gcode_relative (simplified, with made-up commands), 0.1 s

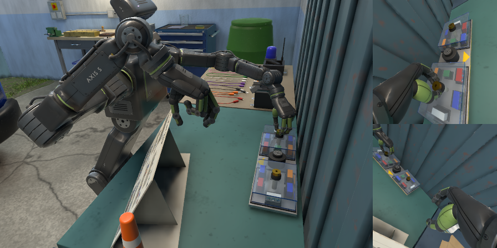R 404 -419 383, 0 0 -100, 97 26 0, 46, tips 15 16 124, 24 77 126, 6 77 125, -10 40 66, -21 39 59. L 619 94 96, 0 1 -100, -62 79 0, 20, tips 15 -31 124, 24 -65 126, 6 -66 125, -10 -41 57, -22 -41 51. Base. Camera 569 -921 660, -30 83 -48, 95 31 -5

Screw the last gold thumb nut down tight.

T2 G91 G1 X0.0 Y0.0 Z0.0 A-0.3 B-0.1 C-7.9 S5.3
T2 M100 (thumb) 0.0 1.9 0.2
